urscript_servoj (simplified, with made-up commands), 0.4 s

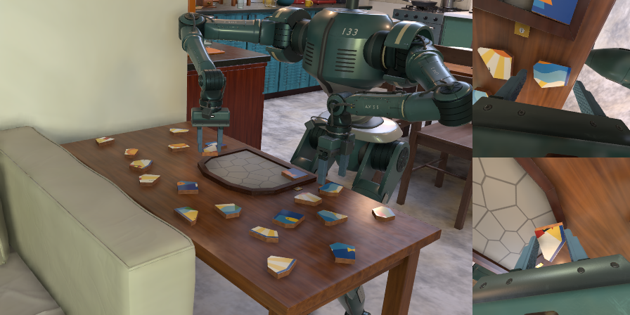R joints 94 48 -115 112 -96 69 13, 407 -203 63, 0 0 -100, 79 -61 0, 46. L joints 77 48 -107 137 64 -79 1, 266 150 47, 0 -1 -100, -100 4 0, 84. Torso joints 321. Base. Camera 1445 883 605, -68 -64 -35, -70 72 5
right: servoj([1.6389, 0.8365, -2.0066, 1.9605, -1.6787, 1.1982, 0.2187])
right: rq_move(147)
left: servoj([1.3451, 0.8313, -1.8670, 2.3996, 1.1169, -1.3719, 0.0228])
left: rq_move(59)
set_torso([0.321])
set_base([0.000, 0.000, 0.0000])

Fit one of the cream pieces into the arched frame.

right: servoj([1.6119, 0.7763, -2.0150, 1.9417, -1.7006, 1.1732, 0.1087])
right: rq_move(161)
left: servoj([1.3073, 0.8596, -1.8781, 2.3867, 1.0756, -1.3532, 0.0892])
set_base([0.000, 0.000, -0.0001])
